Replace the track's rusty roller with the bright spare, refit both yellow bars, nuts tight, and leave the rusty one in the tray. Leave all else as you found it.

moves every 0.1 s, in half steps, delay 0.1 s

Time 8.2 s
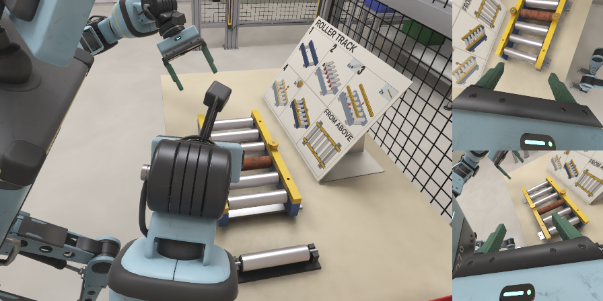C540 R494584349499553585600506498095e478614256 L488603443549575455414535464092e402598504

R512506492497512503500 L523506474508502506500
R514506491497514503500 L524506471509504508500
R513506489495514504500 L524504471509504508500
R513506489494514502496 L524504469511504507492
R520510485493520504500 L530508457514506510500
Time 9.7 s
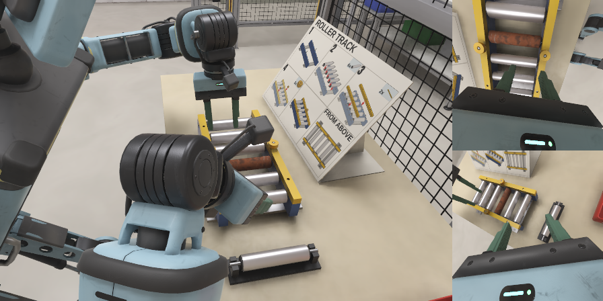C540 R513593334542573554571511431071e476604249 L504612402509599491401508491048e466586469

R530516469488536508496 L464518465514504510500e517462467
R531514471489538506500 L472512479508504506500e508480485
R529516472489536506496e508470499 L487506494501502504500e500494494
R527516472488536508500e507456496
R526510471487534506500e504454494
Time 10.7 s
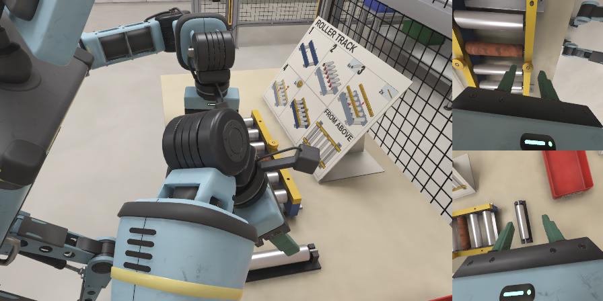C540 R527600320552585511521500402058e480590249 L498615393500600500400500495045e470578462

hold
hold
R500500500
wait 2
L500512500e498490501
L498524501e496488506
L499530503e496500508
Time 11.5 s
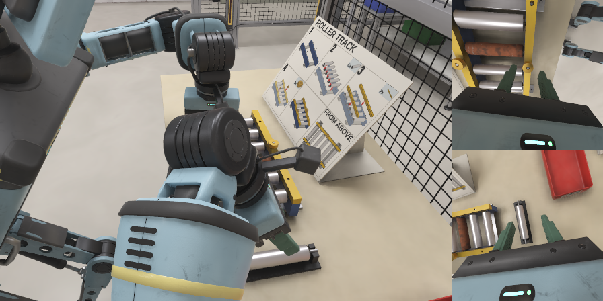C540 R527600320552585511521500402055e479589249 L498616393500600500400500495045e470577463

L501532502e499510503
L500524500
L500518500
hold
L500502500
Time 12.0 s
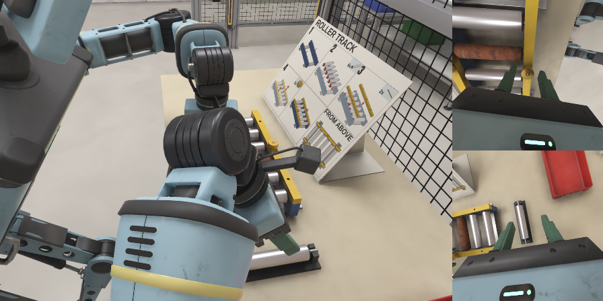C540 R527600320552585511521500402055e479589249 L498623394500600500400500495045e470578464

L500500500500500500470
hold
L500500500
hold
hold
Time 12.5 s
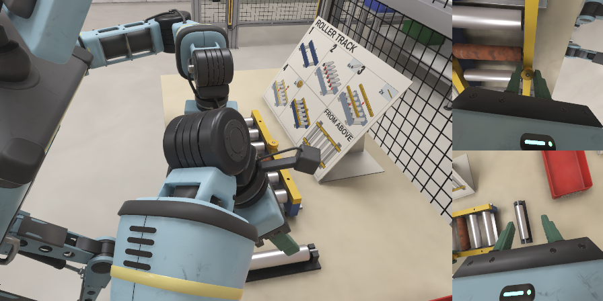C540 R527600320552585511521500402055e479589249 L498624394500600500400500495025e470579464

hold
L502500499502456499500
L502500499502412499500
L502500499502394499500
L502500499501394497500
L502500499501392497500e499490503
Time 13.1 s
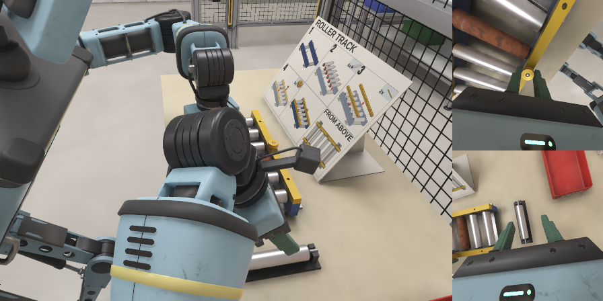C540 R527600320552585511521500402055e479589249 L498624394499600500415500447024e470578464

L500500500501392497500
L500500500502392499500
L500500500502394499500
L500500500502394499500
L500500500504394499500e498484501
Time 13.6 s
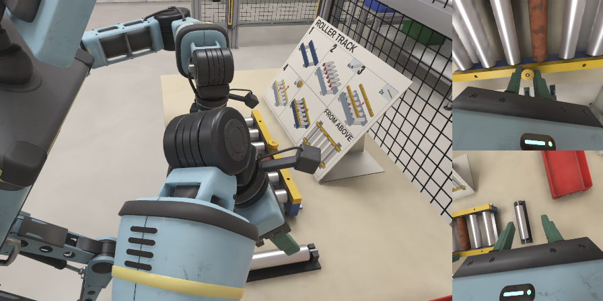C540 R527600320552585511521500402055e480590249 L498623394500600499497499400024e469577464

L500500500504394501500
L500500500503394501500
L500500500503394501500
L500500500502394499500
L500500500502392499500
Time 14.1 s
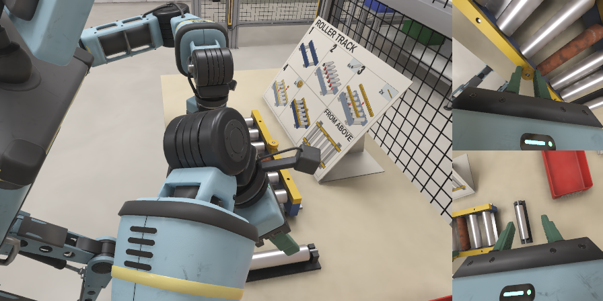C540 R527600320552585511521500402055e479590249 L498623394500600499582500442024e469574464

L500500500502400499500e499488498
L500500500500438500500
L500500500500478500500
L500500500500496500500
hold
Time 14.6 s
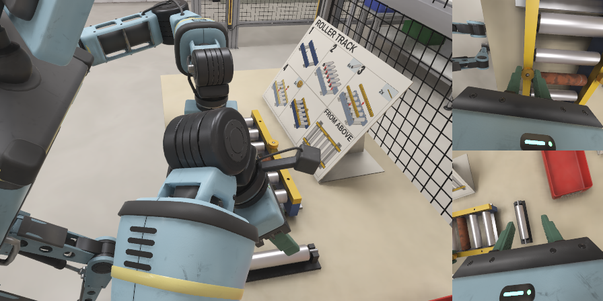C540 R527600320552585511521500402055e479590249 L498623394500600500600500506024e469572464

L500500500500500500510
hold
hold
hold
L500500500500508500500
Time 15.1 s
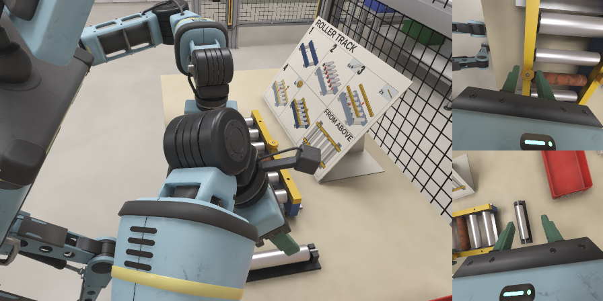C540 R527600320552585511521500402055e479590249 L498623394500600500600500506034e469572464

L500500500500546500500
L500500500500588500500
L502500499499608503500e502508499
L500500500499612503500
L500500500500612500500
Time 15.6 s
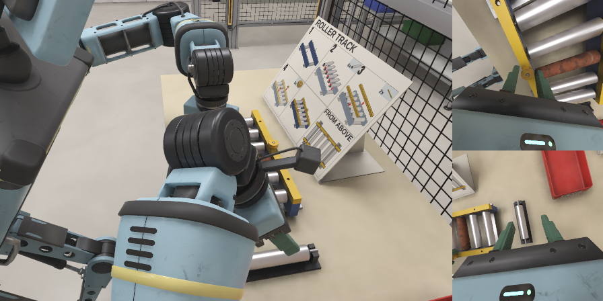C540 R527600320552585511521500402055e479590249 L498623394500600500589500454034e469574464

L500500500498612501500e500502500
L500500500498612501500
L500500500498612501500
L500502500498612501500
L502500499498612501500
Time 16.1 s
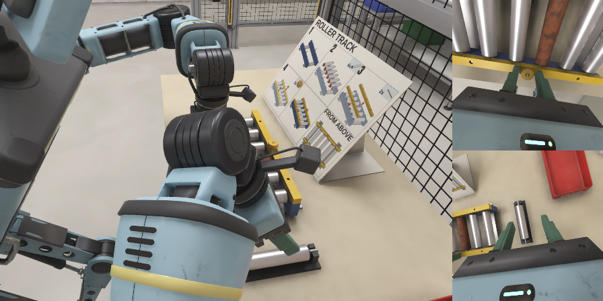C540 R527600320552585511521500402055e479589249 L498623394499600500506500400034e469576464

L500500500498612501500
L500500500498612501500e501506502
L500500500500612500500
L500498500500612500500
L500498500498612501500e499504503
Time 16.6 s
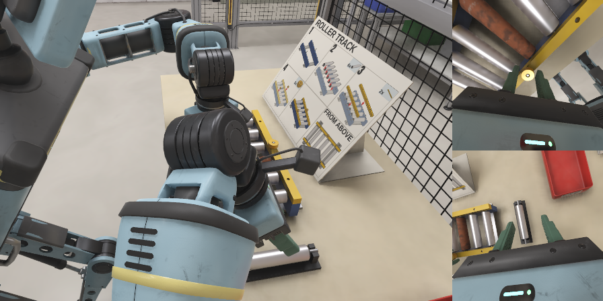C540 R527600320552585511521500402055e480590249 L498624394500600501417500444034e470578464

L500502500498612501500
L500502500498612501500
L500500500498612501500e500504500
L500500500498612501500
L500500500498612501500
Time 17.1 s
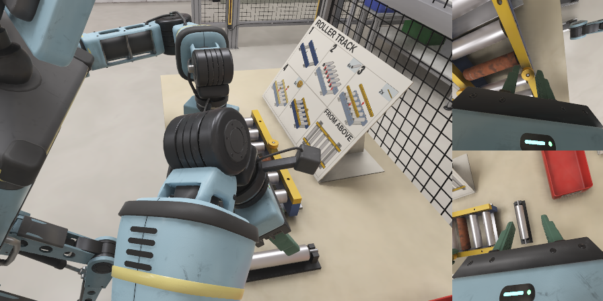C540 R527600320552585511521500402055e479590249 L498623394500600500410500543034e470580464

L500500500500612500500
L500500500500612500500e501500497
L500500500500614500500
L500500500498612501500
L500500500498612501500
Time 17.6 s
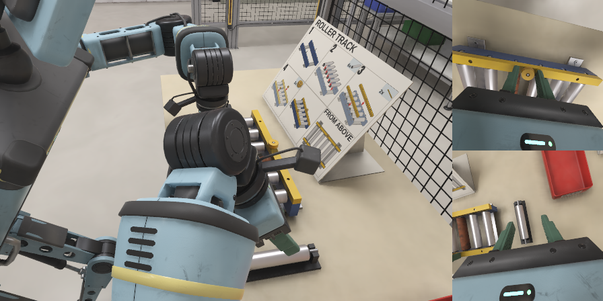C540 R527600320552585511521500402055e479590249 L498623394501600500492500600034e470581464

L500500500500612500500
L500500500500612500500e500498500
L500500500501604502500
L500500500500566500500
L499500498500526500500
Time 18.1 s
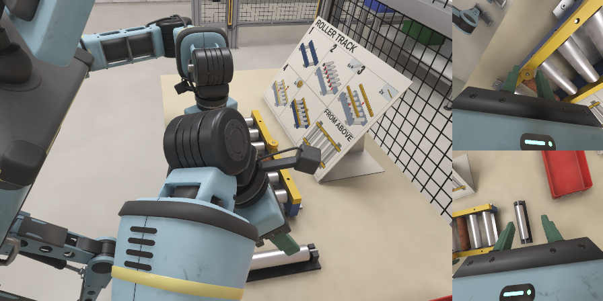C540 R527600320552585511521500402055e479590249 L498623394500600500581500559034e470582463

L500500500
L500500500500500500481
hold
hold
hold
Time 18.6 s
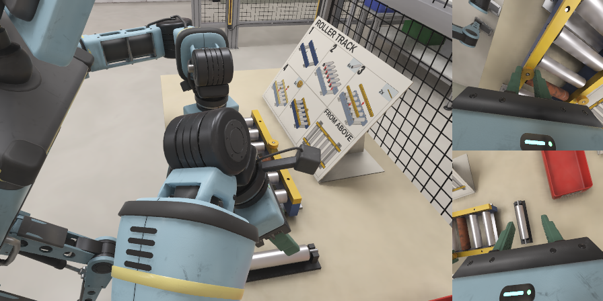C540 R527600320552585511521500402055e479590249 L498623394500600500587500549024e470583463

L500500500500492500500
L500500500500452500500
L500500500500412500500
L500500500500392500500
L500500500502388499500e499492503
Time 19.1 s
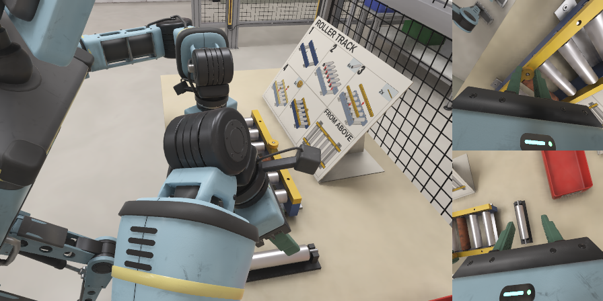C540 R527600320552585511521500402055e479590249 L498623394500600500566500575024e470583463

L500500500502386499500
L500500500502388499500
L500500500502388499500
L500500500502388499500e500492500
L500500500502388499500
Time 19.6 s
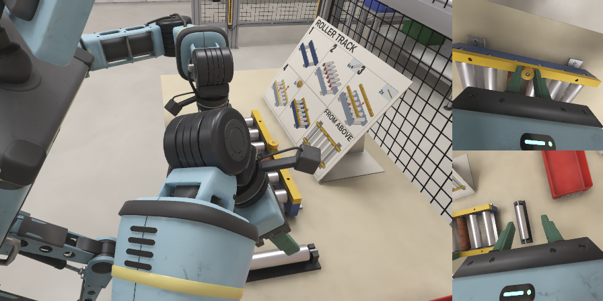C540 R527600320552585511521500402055e479590249 L498623394500600499469501595024e470581464

L499500498502386499500
L499500498503386501500
L499500498503388501500e500488500
L499500498502388499500
L501500497502388499500
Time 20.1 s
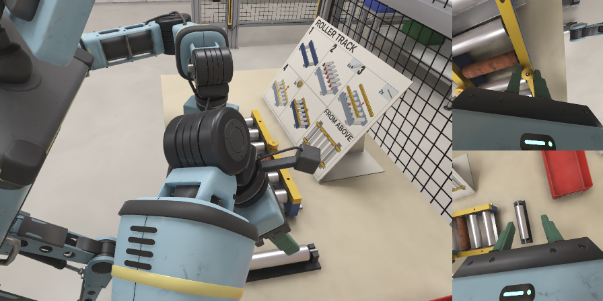C540 R527600320552585511521500402055e480590249 L498623394500600500402500521024e470579464

L501500497502388499500
L501500497500388500500
L501500497502388499500e498486501
L502500499502388499500
L502500499501386497500
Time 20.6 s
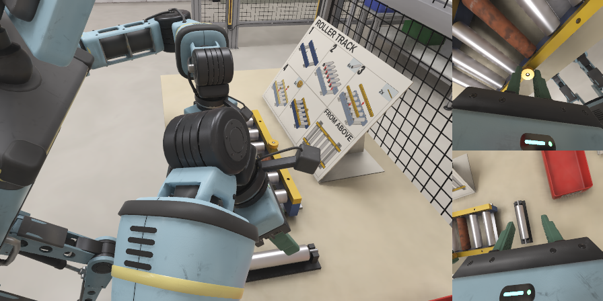C540 R527600320552585511521500402055e479589249 L497623394500600500432500426024e470577464

L502500499501386497500
L502500499502386499500
L502500499502388499500
L502500499504388499500e499484498
L502500499504388499500
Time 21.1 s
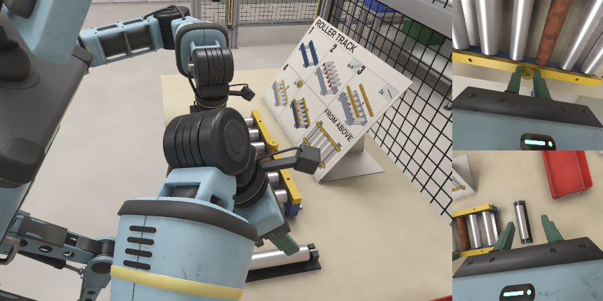C540 R527600320552585511521500402055e479589249 L497623394499600499530499404024e469576464

L503500501504388499500
L503500501502386499500
L503500501502386499500
L503500501503396501500e499484498
L501500502503434501500
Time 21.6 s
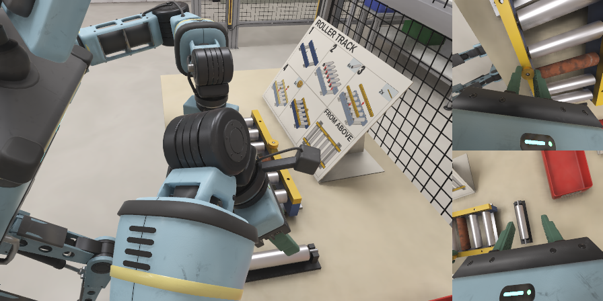C540 R527600320552585511521500402055e479589249 L498623394500600499597500478024e469573464

hold
hold
hold
L501500502500500500510
hold
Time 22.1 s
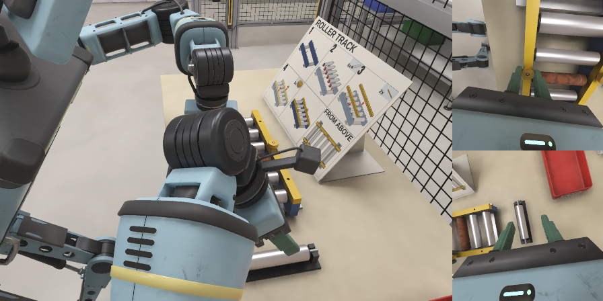C540 R527600320552585511521500402055e479589249 L498623394500600499600500506024e469572464

hold
hold
L499500498502508499500
L499500498500546500500
L500500500499588503500
